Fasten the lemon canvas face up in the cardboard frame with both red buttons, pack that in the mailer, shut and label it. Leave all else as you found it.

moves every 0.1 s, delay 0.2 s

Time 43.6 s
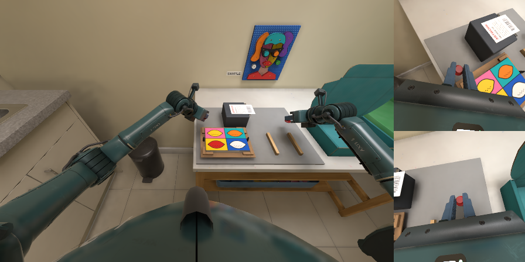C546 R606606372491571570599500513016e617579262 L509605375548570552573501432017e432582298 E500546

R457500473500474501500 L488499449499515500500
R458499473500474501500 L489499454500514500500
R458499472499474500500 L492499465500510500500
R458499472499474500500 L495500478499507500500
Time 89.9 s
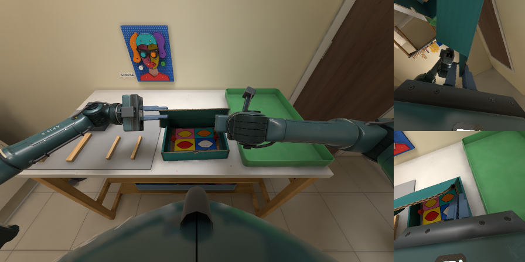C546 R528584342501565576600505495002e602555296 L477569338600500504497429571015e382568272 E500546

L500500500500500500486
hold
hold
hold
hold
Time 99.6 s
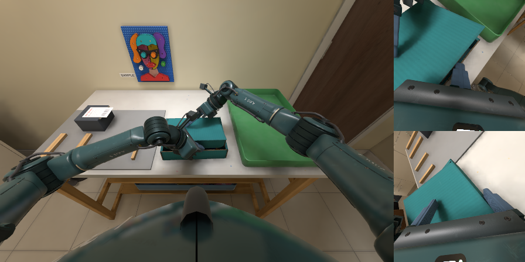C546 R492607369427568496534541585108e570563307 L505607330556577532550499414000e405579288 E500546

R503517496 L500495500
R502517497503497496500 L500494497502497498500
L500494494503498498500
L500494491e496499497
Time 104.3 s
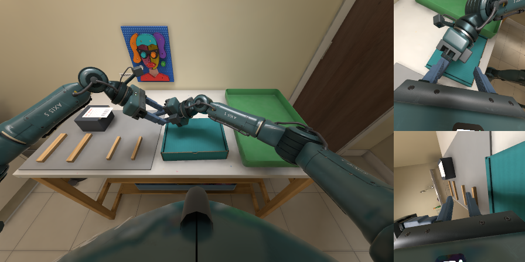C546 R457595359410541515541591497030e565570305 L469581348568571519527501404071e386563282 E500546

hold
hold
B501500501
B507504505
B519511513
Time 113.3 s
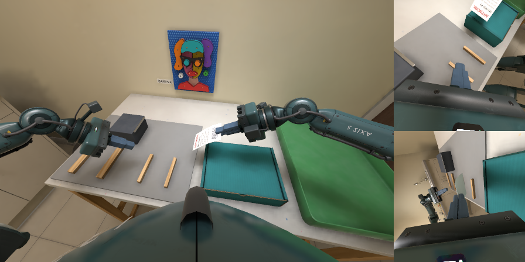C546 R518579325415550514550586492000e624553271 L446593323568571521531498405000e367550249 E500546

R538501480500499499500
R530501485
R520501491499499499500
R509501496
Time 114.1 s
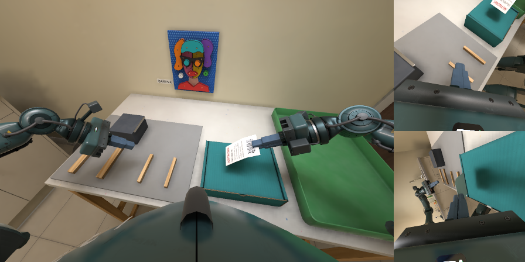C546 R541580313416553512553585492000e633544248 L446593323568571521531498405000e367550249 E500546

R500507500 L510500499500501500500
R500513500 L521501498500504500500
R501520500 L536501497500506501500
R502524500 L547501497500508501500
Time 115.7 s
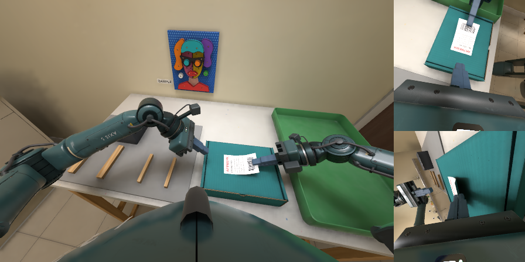C546 R548603312416553512552585492000e633548247 L511595318567574495493500400000e407575293 E500546

R500500500 L528519497
L521523497
L512522498
L506519499
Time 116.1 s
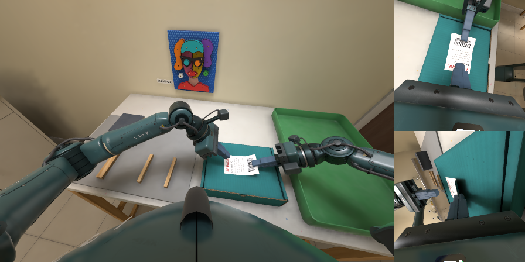C546 R548605312416553512552585492000e633548247 L527600316566574490486499401000e422577298 E500546

L502513500
L501509500
L500505500
hold
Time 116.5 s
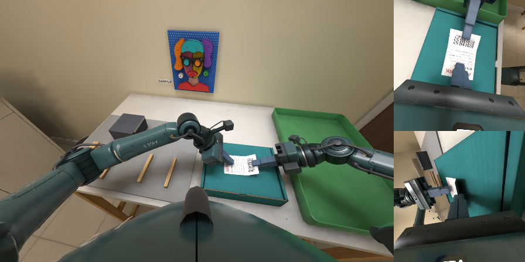C546 R548604312416553512552585492000e633548247 L531608315566574490486500401000e424581297 E500546

L500505500500501501500
hold
L500505500500500501500
hold
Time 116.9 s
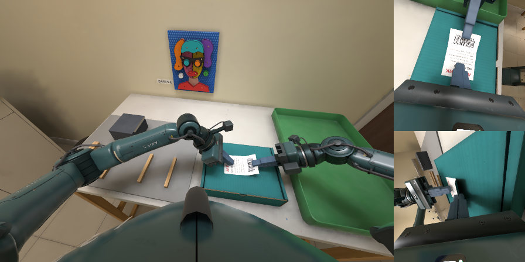C546 R548604312416553513553585492000e633548248 L531608316567574490486500401000e424581297 E500546

hold
R499499500500499500518
R499498500
R497497500
R497496501
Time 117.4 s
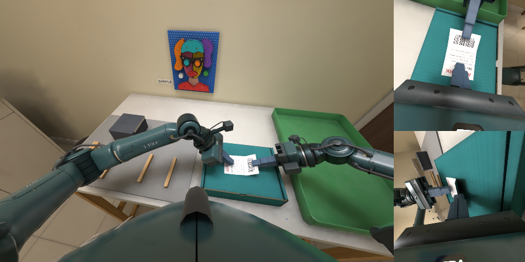C546 R548604312416553513553585492000e633548248 L531608315567574491486500401000e424581297 E500546

R498496500
R500497500
R507497499
R514497498
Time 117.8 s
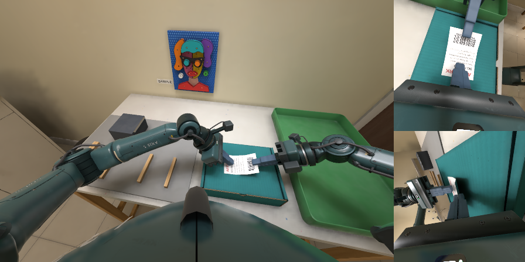C546 R547603312416553512553585493004e633548247 L531608316567574491486500401000e424581297 E500546

R518497498
R519496498
R519493498
R518488498499501500540
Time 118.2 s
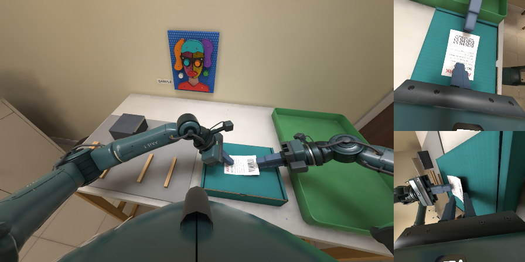C546 R552601311416553512553585493018e634545245 L531608316567574491486500401000e424581297 E500546

R519478498499501500540
R522469497500500500540
R529466495500500500540
R534467494500500500540
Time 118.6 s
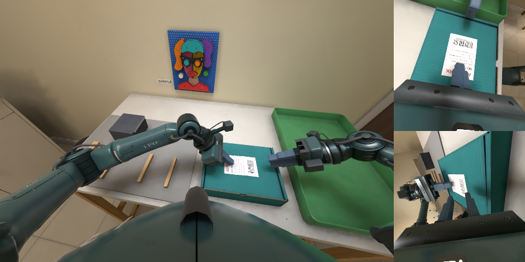C546 R560596310416553512553585492032e635540240 L531608315567574491486500401000e424581297 E500546

R531472495500500500540
R524480496500500500534e499493487
R513490498
hold
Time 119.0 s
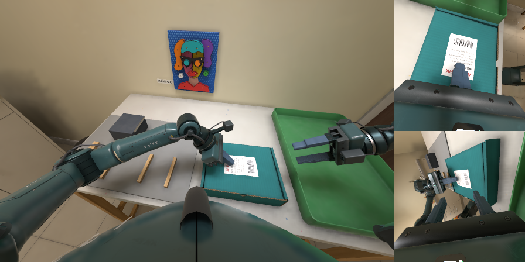C546 R573582308417554513553584493068e635531231 L531608316567574491486500401000e424581297 E500546

hold
hold
hold
hold
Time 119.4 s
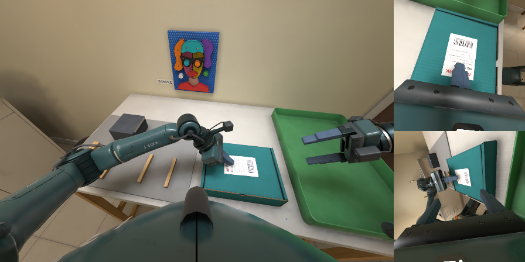C546 R576579307417554512553584492093e634531229 L531609316567574491486500401000e424581297 E500546

R501501500
hold
R501501501
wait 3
L501499500
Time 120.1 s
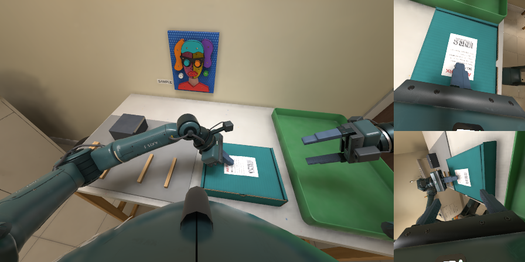C546 R576580307417554512553584492093e634531229 L531609316567574491486500401000e424581297 E500546

L505494500
L517492499
L526495498500499500500
L524503499
L515508500
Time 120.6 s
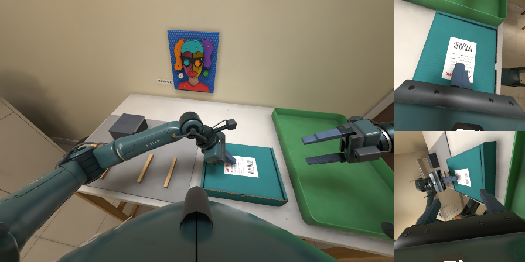C546 R576580307417554512553584492093e634531229 L534607315566574490486500401000e427580298 E500546

L507508500
L502505500
L500500500
L502497499
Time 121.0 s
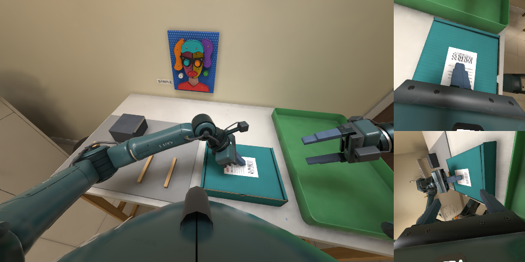C546 R576580307417554512553584492093e634531229 L541609315566574491487500401000e434581299 E500546

L511494498
L520493497
L522499497
L518506498
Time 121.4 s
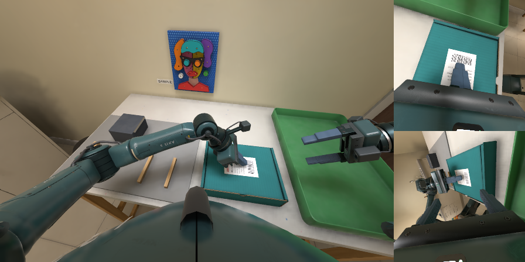C546 R576580307417554512553584492093e634531229 L543607315566574491487500401000e436580299 E500546

L510508499
L503507500
L500504500
hold
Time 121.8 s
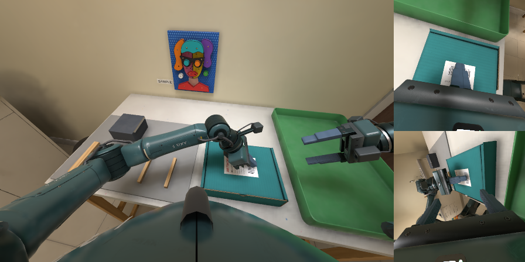C546 R576580307417554512553584492093e634531229 L550609314566574491487500401000e443580300 E500546

hold
L498500499
L495495498
L491486497
L485478496500500500540
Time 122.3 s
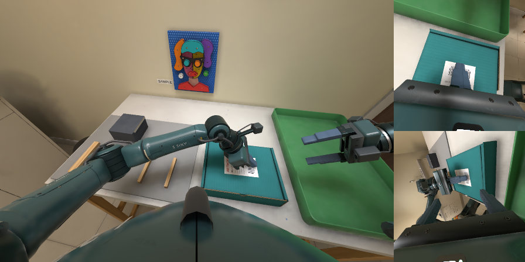C546 R576580307417554512553584492093e634531229 L550609313567574491487500401000e442580300 E500546

L477475493500500500540
L471474490500500500540
L466475488500500500540
L462477487500500500540
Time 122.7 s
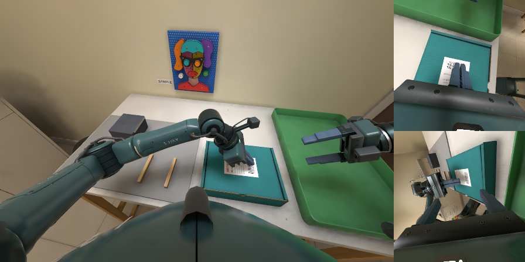C546 R576580307416554512553584492093e634531229 L544601311566574491487500401007e436578301 E500546

L463479487499500500540
L466482489499501500540
L475486492500501500540
L484491494500500500540
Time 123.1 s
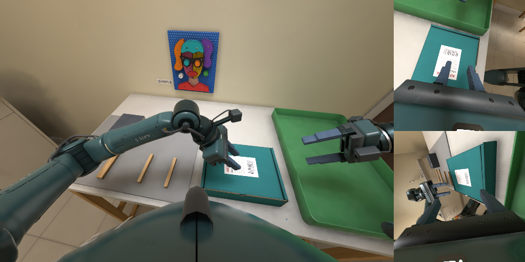C546 R576580307416554512553584492093e634531229 L529590306567574492487500401043e423575300 E500546

L492496497500500501533
L497499499
hold
hold
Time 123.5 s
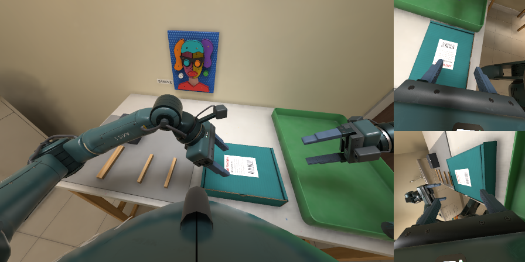C546 R576580307416554512553584492093e634531229 L521586304566574491487500401079e415573298 E500546

hold
hold
hold
hold
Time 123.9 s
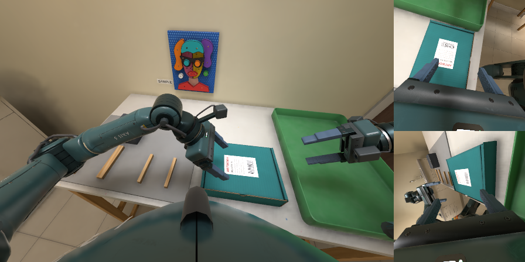C546 R576580307416554512553584492093e634531229 L521586304566574491487500401094e415573298 E500546

hold
hold
hold
hold
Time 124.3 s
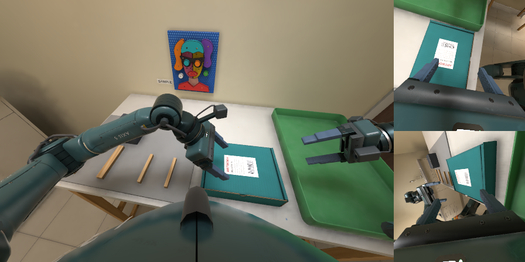C546 R576580307416554512553584492093e634531229 L521586304566574491487500401094e415573298 E500546

hold
hold
hold
hold
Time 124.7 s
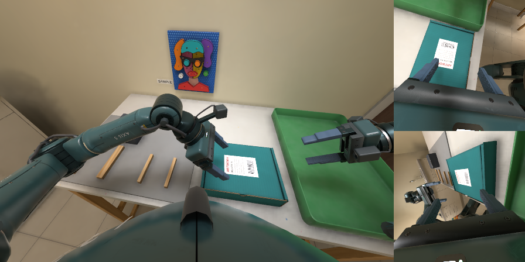C546 R576580307416554512553584492093e634531229 L521586304566574491487500401094e416573298 E500546

done
